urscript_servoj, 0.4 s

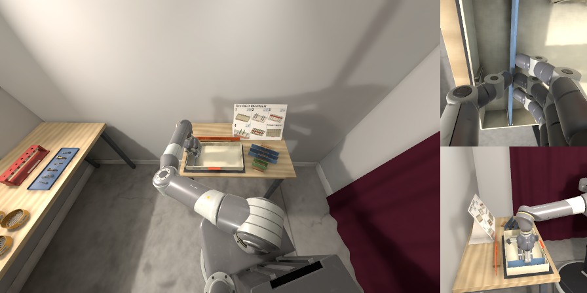R joints -52 105 -86 71 66 97 59, 687 139 56, -4 -12 -99, -29 -95 13, 0, tips 0 -13 175, 30 10 179, 0 10 179, -30 10 179. Torso joints 919. Base. Camera 12 136 978, 59 -17 -79, -28 -96 0
servoj([-0.9074, 1.8297, -1.4954, 1.2325, 1.1479, 1.6935, 1.0212])
rq_move(255)
set_thumb([0.000, -0.013, 0.175])
set_index([0.030, 0.010, 0.179])
set_middle([0.000, 0.010, 0.179])
set_ring([-0.030, 0.010, 0.179])
set_torso([0.919])
set_base([0.000, 0.000, 0.0000])

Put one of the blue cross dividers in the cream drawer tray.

servoj([-0.9191, 1.7846, -1.4949, 1.2699, 1.0994, 1.7168, 0.9858])
rq_move(234)
set_thumb([0.000, -0.019, 0.175])
set_index([0.030, 0.018, 0.178])
set_middle([0.000, 0.017, 0.179])
set_ring([-0.030, 0.017, 0.178])
set_base([0.000, 0.000, -0.0001])
